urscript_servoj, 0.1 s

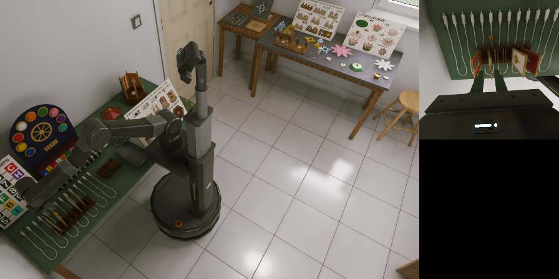R joints -78 65 39 0 76 77, 268 680 189, 0 0 -100, 3 -100 0, 23. Torso joints 506. Base. Camera -686 750 1469, 33 -53 -78, -84 -54 1
servoj([-1.3660, 1.1368, 0.6857, -0.0029, 1.3184, 1.3395])
rq_move(202)
set_torso([0.506])
set_base([0.000, 0.000, 0.0000])

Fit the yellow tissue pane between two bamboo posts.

servoj([-1.3668, 1.1526, 0.6806, -0.0012, 1.3046, 1.3607])
